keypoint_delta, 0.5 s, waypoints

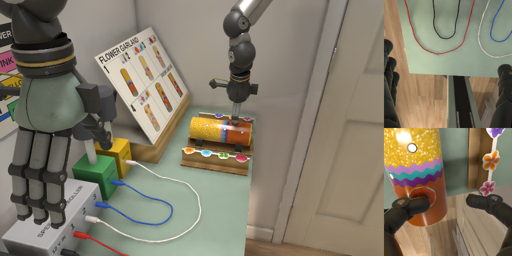R 154 451 824, 5 98 21, 24 -22 95, 41, tips 0 -30 129, 23 103 129, 0 29 130, -23 103 129. L -158 249 294, 0 100 0, 25 0 97, 126, tips 0 76 145, 23 -74 147, 0 -74 147, -23 -74 147. Base. Camera 556, 0 52 85, 100 0 0

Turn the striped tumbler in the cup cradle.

R495477503445502488554501492t500483516i500500500m500517516r500500500 L500500500500499499500499499 B500500500
